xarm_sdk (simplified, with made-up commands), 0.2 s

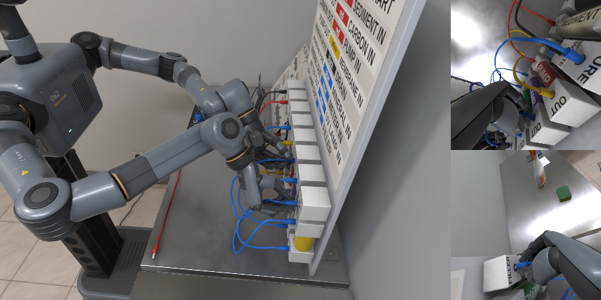R 747 -263 276, 87 15 -47, -24 -72 -66, 1, tips 14 40 123, 25 60 126, 6 55 124, -12 46 119. L 754 -118 274, 85 -49 -17, 24 7 97, 2, tips 12 -40 122, 25 -59 126, 6 -57 125, -13 -49 121. Base. Camera 663 -668 791, -10 74 -67, 99 10 -3
right.set_servo_cartesian([746.6, -262.6, 276.3, -125.8, -36.1, -57.4])
right.set_gripper_position(8)
right.move_thumb(13.5, 40.1, 122.6)
right.move_index(24.7, 60.3, 125.9)
right.move_middle(5.6, 54.7, 124.5)
right.move_ring(-12.5, 45.5, 118.8)
left.set_servo_cartesian([753.6, -117.6, 274.0, 100.1, 10.4, 62.0])
left.set_gripper_position(15)
left.move_thumb(11.8, -39.6, 122.3)
left.move_index(24.5, -58.6, 125.9)
left.move_middle(5.6, -56.9, 125.1)
left.move_ring(-12.7, -49.0, 121.3)
base.move(0.0, 0.0, 0.0)

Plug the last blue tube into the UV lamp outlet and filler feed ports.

right.set_servo_cartesian([755.5, -260.7, 274.1, -126.0, -36.0, -57.1])
right.set_gripper_position(0)
right.move_thumb(20.5, 69.1, 108.5)
right.move_index(22.7, 37.3, 116.0)
right.move_middle(5.6, 47.0, 120.2)
right.move_ring(-12.6, 45.9, 119.0)
left.set_servo_cartesian([762.8, -116.3, 273.0, 99.8, 10.3, 62.3])
left.set_gripper_position(0)
left.move_thumb(20.6, -68.8, 108.4)
left.move_index(22.5, -36.0, 116.0)
left.move_middle(5.6, -45.3, 119.2)
left.move_ring(-12.8, -48.7, 121.2)
